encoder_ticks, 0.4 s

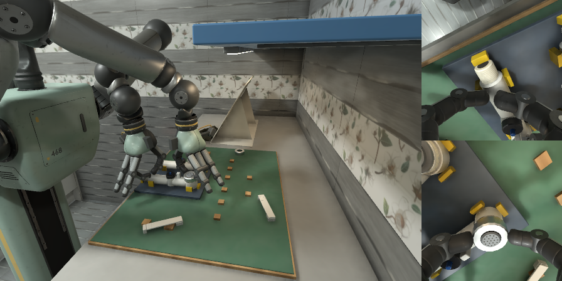R joints 139 0 -128 97 -48 43 -140, 507 9 60, 3 -2 -100, 83 -56 4, 34, tips 0 -28 129, 23 98 133, 0 24 131, -23 99 132. L joints 134 11 -103 126 -67 23 86, 383 9 49, 18 3 -98, 48 87 12, 4, tips 0 11 129, 23 -102 130, 0 -10 131, -23 -101 130. Torso joints 552. Base. Camera 684 -533 397, -20 91 -37, 98 20 -2
3629,2051,590,3154,1499,2532,459,34,0,-28,129,23,98,133,0,24,131,-23,99,132,3567,2174,872,3487,1287,2308,3028,4,0,11,129,23,-102,130,0,-10,131,-23,-101,130,552,0,0,2048

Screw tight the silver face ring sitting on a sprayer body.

3613,2056,610,3144,1463,2529,579,17,0,-23,128,23,101,130,0,18,128,-23,99,133,3564,2173,868,3488,1288,2303,3028,8,0,12,129,23,-103,129,0,-14,134,-23,-103,129,551,0,0,2048
